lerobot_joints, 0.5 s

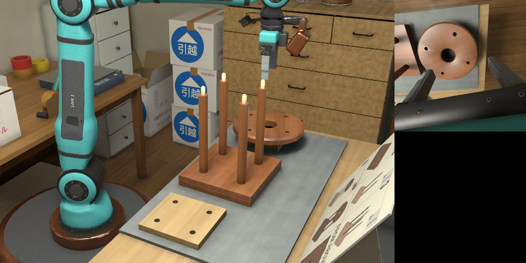R joints -35 1 91 -1 88 17, 558 342 217, 0 -1 -100, -31 95 -1, 100. Camera 1195 -793 659, -56 70 -45, 78 62 -1
{"j1.pos": -34.7, "j2.pos": 0.7, "j3.pos": 91.5, "j4.pos": -0.5, "j5.pos": 88.1, "j6.pos": 16.7, "grip.pos": 91}

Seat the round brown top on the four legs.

{"j1.pos": -35.8, "j2.pos": 1.4, "j3.pos": 98.6, "j4.pos": -0.2, "j5.pos": 79.6, "j6.pos": 6.1, "grip.pos": 91}
